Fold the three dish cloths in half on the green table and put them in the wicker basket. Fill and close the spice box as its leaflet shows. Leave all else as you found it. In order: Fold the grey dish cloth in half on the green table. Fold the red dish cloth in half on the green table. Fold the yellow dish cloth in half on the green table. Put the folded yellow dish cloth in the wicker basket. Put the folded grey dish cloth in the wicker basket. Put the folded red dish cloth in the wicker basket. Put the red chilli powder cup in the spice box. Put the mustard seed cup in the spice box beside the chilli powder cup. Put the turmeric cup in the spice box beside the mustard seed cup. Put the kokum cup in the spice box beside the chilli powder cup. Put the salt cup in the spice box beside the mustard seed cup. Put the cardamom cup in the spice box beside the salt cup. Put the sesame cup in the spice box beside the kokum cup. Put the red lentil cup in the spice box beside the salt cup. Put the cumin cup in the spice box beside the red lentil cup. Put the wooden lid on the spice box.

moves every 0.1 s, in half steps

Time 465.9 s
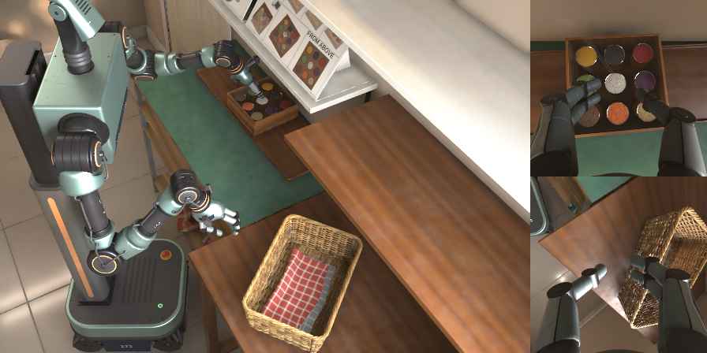C548 R487819489542590508590457502033t500474645i512525647m488525646e405820467 L505830655547585522544499410048t500533645i512468646m488466647e403805657

L451474485497500508500
L445476484495500508500
L437480483495500508500
L435484485497500508500
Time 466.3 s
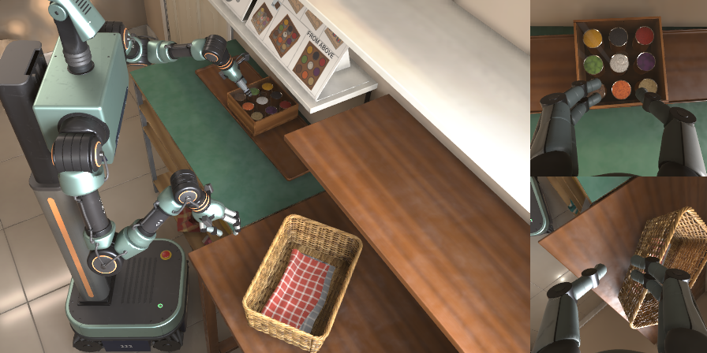C548 R487819489542590508590457502033t500474645i512525647m488525646e405820467 L493825652542588520545499410048t500533645i512468646m488467647e397797667

L437486487497498508500
L439490487497498508500
L451494489497500506500
L465496492
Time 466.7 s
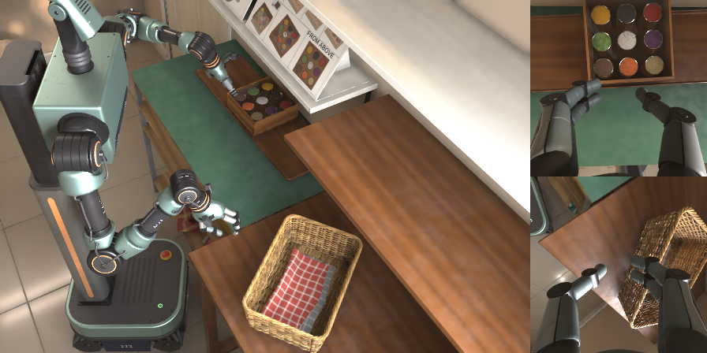C548 R486819489542590508590457502033t500474645i512525647m488525646e405820467 L481823649538590519545500411048t500533645i512468646m488467647e392776681

L474496497
L477496493498500504500e529368531
L485498492e523422513
Le510472503
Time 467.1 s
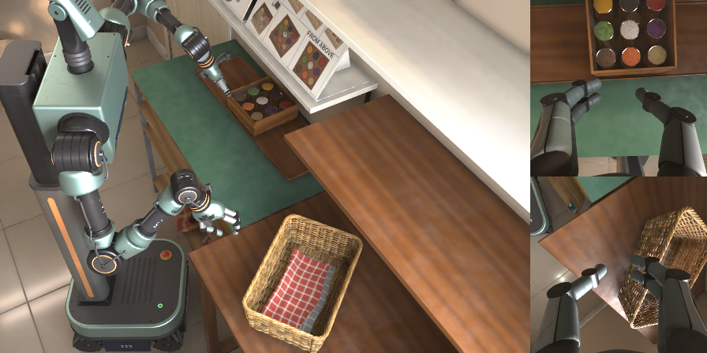C548 R487819489542590508590457502033t500474645i512525647m488525646e405820467 L476823648537591518545500411048t500533645i512468646m488467647e396751687

hold
hold
hold
hold
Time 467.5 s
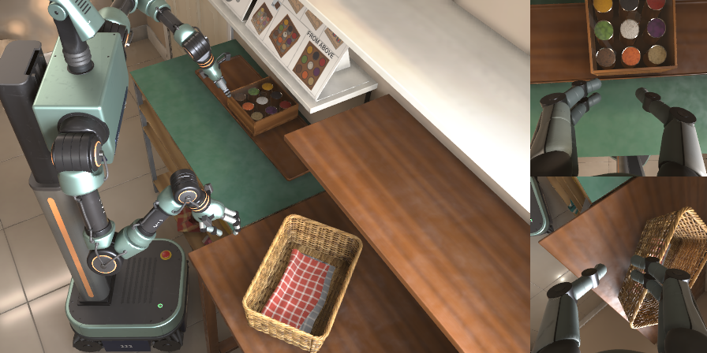C548 R487819489542590508590457502033t500474645i512525647m488525646e405820467 L476823648536591518545500411048t500533645i512468646m488467647e396751687

hold
hold
hold
hold
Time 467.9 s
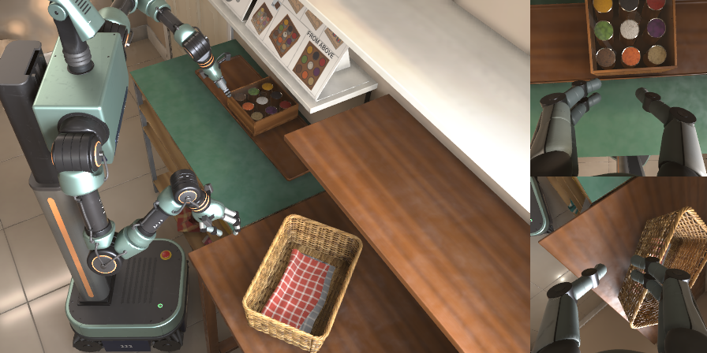C548 R487819489542590508590457502033t500474645i512525647m488525646e405820467 L476823648536591518545500411048t500533645i512468646m488467647e396751687

hold
hold
hold
hold
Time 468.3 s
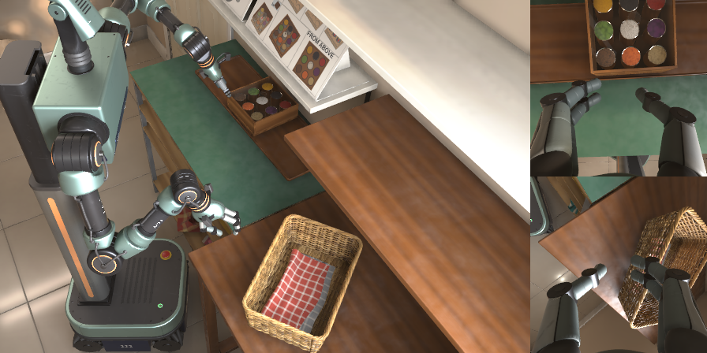C548 R487819489542590508590457502033t500474645i512525647m488525646e405820467 L476823648536591518545500411048t500533645i512468646m488467647e396751687

done
